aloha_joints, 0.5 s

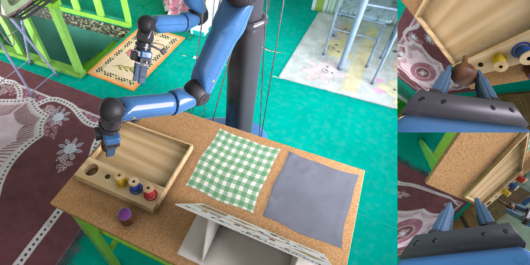R joints -17 -24 138 13 -80 21, 369 -75 148, 47 37 -80, -6 92 39, 50. L joints 5 24 91 18 -105 -9, 607 194 157, 19 -28 -94, 20 95 -25, 54. Torso joints 672. Base. Camera 665 978 1056, -30 -57 -77, -86 51 -4
[0.086, 0.428, 1.595, 0.314, -1.833, -0.149, 0.57, -0.300, -0.414, 2.410, 0.222, -1.388, 0.375, 0.53, 0.672, 0.000, 0.000, 0.000]

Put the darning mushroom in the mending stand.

[0.034, 0.544, 1.369, 0.046, -1.711, -0.223, 0.47, -0.513, -0.220, 2.365, -0.105, -1.813, 0.478, 0.53, 0.672, 0.000, 0.000, 0.000]
